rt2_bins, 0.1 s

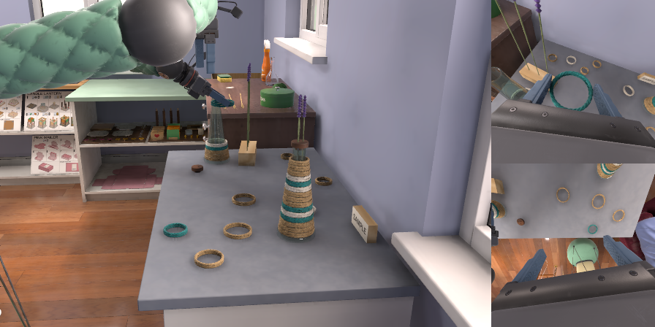R 740 -2 414, 0 0 -100, 0 -100 0, 110. L 863 278 262, 82 -6 -57, -7 -100 0, 78. Base. Camera 462 -1205 574, 29 90 -33, 95 -31 0

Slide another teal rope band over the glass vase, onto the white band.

0 128 128 128 128 128 128 0 130 146 131 128 128 128 98 128 128 128
